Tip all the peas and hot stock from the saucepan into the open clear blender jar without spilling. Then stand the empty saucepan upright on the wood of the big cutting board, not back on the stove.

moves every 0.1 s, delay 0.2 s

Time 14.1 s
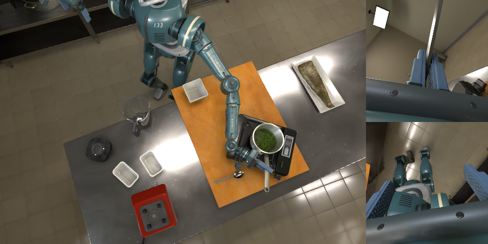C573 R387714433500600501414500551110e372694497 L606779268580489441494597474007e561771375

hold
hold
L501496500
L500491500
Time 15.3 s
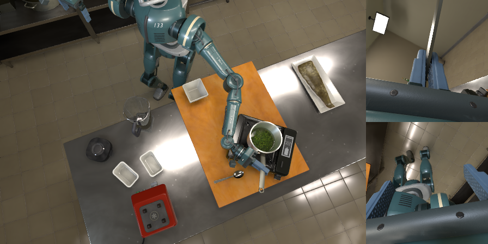C573 R387714433500600501414500551110e372694497 L594765267576489436492596474007e564767376

L445490495503510499500
L445490495502510498500
L445490496502509498500
L446490497503509498500
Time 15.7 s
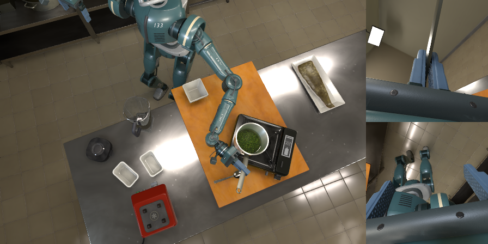C573 R387714433500600501414500551110e372694497 L571761265567489427488596475007e563767375

L446490497503509499500
L446489498502509499500
L445489500502509498500e486499492
L446489503502510498500e487498492
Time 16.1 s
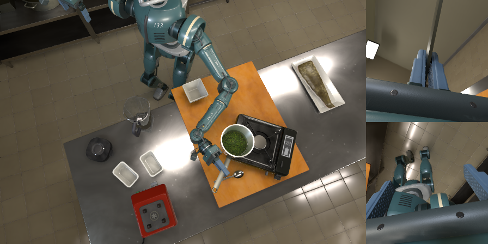C573 R387714433500600501414500551110e372694497 L547757264558490419485596477007e558768372

L447488505502510498500e488497493
L447488507503510498500e488495493
L447486510503510498500e489490493
L447486512502510498500e489486493
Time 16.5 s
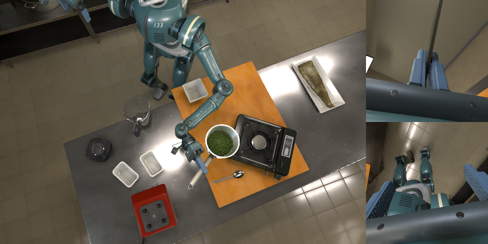C573 R387714433500600501414500551110e372694497 L524753265546489412482596479007e551768368

L449486514502510497500e490485494
L450486516502510497500e489486494
L450485518502511498500e490486495
L451485520502511498500e489485495
